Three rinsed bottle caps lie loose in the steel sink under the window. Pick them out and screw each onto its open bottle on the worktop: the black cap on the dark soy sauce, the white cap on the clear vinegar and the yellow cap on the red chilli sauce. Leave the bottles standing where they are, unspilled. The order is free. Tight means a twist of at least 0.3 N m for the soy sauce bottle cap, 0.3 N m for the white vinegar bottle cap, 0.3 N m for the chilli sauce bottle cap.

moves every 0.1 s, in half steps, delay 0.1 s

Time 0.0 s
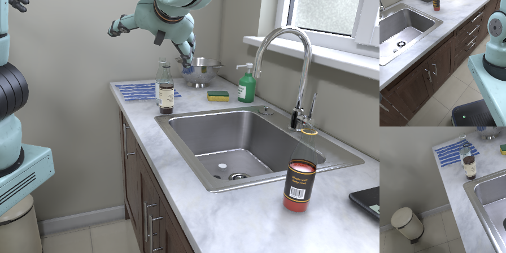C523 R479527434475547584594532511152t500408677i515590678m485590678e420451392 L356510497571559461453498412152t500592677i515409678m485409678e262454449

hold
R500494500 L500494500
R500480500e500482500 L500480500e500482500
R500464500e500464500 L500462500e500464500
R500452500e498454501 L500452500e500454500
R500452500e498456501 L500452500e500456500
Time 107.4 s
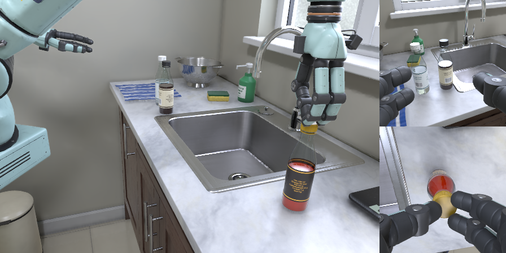C523 R562554397502600494513494401008t500488673i515519677m485517677e474470410 L405547540597522504504500400073t500549677i515453678m485452678e273478511

R502558499500506506500
hold
hold
R499546498
R499534498499502504500
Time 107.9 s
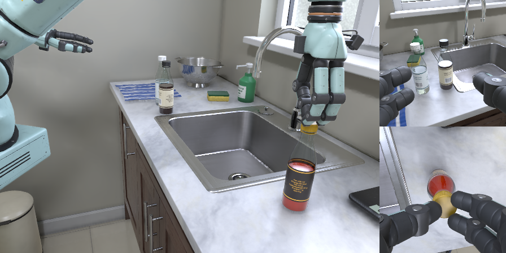C523 R562554397502600494511494401008t500488673i515519677m485517677e475470410 L405547540597522504504500400073t500549677i515453678m485452678e273478511

R500524500501502502500
R500516500
R500508500
R500504500499502503500m500482492
R500500500t500509495i500490496m500490495
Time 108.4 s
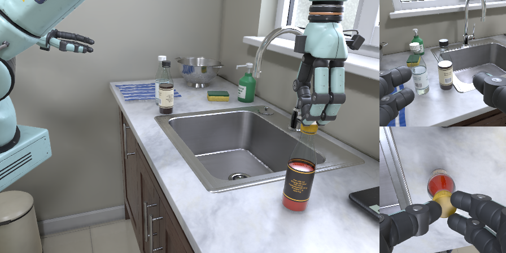C523 R562554396501600494510494401008t500487673i515518677m485517677e474470410 L406547540597522504504500400073t500549677i515453678m485452678e273477511

R499498498t500491501i500505499m500506499
R499496498t500478503i500515501m500516501
R499494498t500476504i500518502m500519502
R500494500t500478503i500513502m500513502
R500492500t500486501i500505500
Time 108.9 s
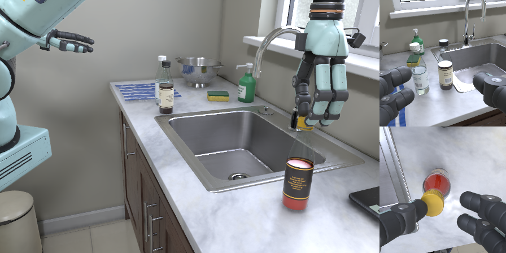C523 R562553396501600494510494401043t500467676i515532678m485532678e474470410 L406547540597522504504500400073t500549677i515453678m485452678e273477511

R500480500t500494500i500501500
R496466499t500503500
R473454500500500494500t500506500
R450450501502500487500
R434452502503500484500
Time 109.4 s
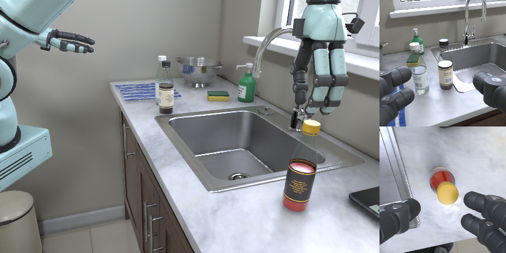C523 R559545396504600494509494401050t500462677i515535678m485534679e470466409 L406547540597523504504500400073t500549677i515453678m485452678e273477511

R429462501501500483500
R434472502501500483500
R440476502502498485500
R446478502503498489500
R466486500502500493500
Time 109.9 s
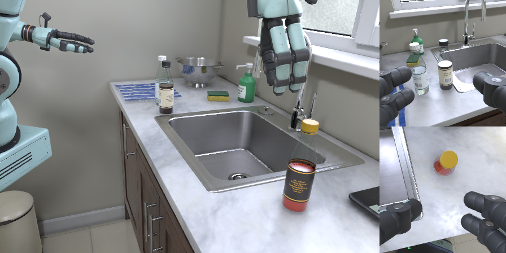C523 R542536397519598496509494401049t500463677i515535678m485534679e445446396 L406547540597522504504500400073t500549677i515453678m485452678e273478511

R488496502
hold
hold
hold
hold
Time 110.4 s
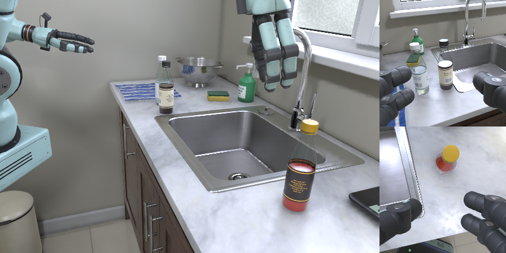C523 R539535397521598497509494401049t500463677i515535678m485534679e439444391 L406547540597522504504500400073t500549677i515453678m485452678e273477511

hold
hold
hold
hold
hold
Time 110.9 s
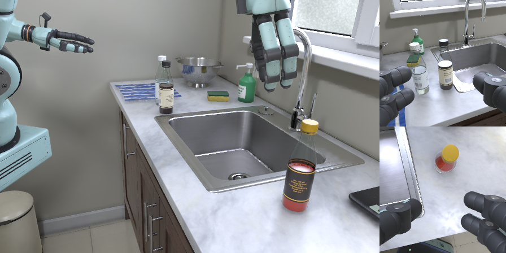C523 R539535397521598497509495401049t500463677i515535678m485534679e439444391 L406547540597522504504500400073t500549677i515453678m485452678e273477511

R500500500
hold
hold
hold
hold
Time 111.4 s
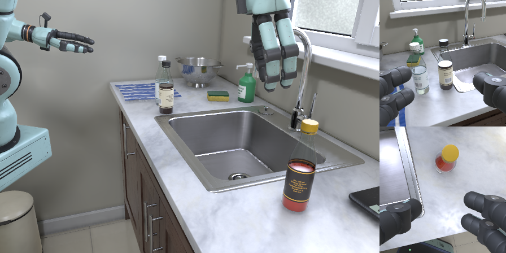C523 R539535397521598497509495401049t500463677i515535678m485534679e439444391 L406547540597522504504500400073t500549677i515453678m485452678e273477511

hold
hold
hold
hold
hold
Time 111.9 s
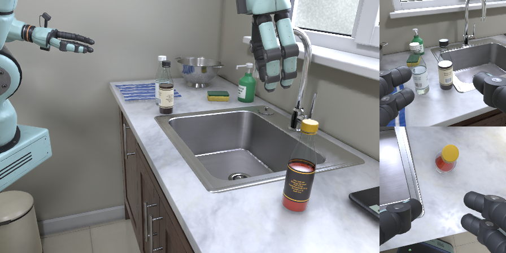C523 R539535397521598497509495401049t500463677i515535678m485534679e439444391 L406547540597522504504500400073t500549677i515453678m485452678e273477511

done
